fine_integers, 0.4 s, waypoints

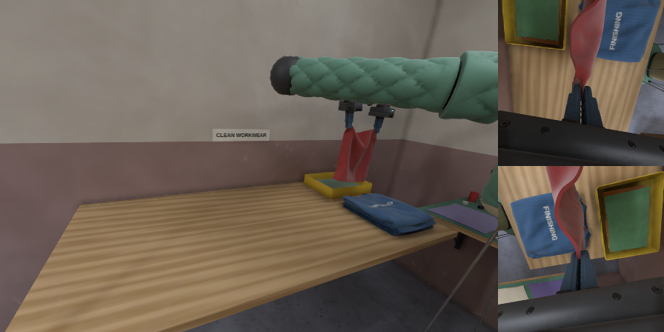R 733 -185 424, -1 8 -100, 100 3 0, 3. L 734 22 445, 0 -15 -99, -99 11 -2, 4. Base. Camera -80 924 531, 87 -40 -28, -40 -91 7
73266,-18495,42383,-21450,-22108,-802,274,73364,2195,44533,20209,-22649,1715,396,0,0,0

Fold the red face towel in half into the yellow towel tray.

74420,-21242,43648,-22204,-22183,-9,93,74303,259,43734,21342,-21337,1863,210,-1,5,0
